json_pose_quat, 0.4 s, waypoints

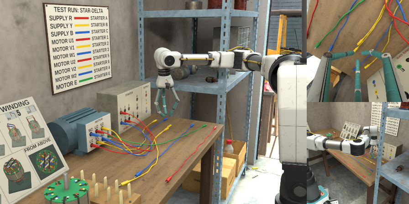R 596 -419 77, -1 -10 -100, 100 5 -2, 27, tips 0 -20 199, 17 10 199, -17 10 200. Base. Camera 74 900 533, 40 -88 -27, -91 -41 -1
{"arm": {"position": [0.596, -0.419, 0.077], "rotation": [0.028, 0.689, 0.723, -0.041], "gripper": 0.027, "thumb": [0.000, -0.020, 0.199], "index": [0.017, 0.010, 0.199], "middle": [-0.017, 0.010, 0.200]}, "base": [0.000, 0.000, 0.000]}

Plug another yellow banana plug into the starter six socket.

{"arm": {"position": [0.594, -0.422, 0.057], "rotation": [0.030, 0.692, 0.720, -0.042], "middle": [-0.018, 0.010, 0.200]}}
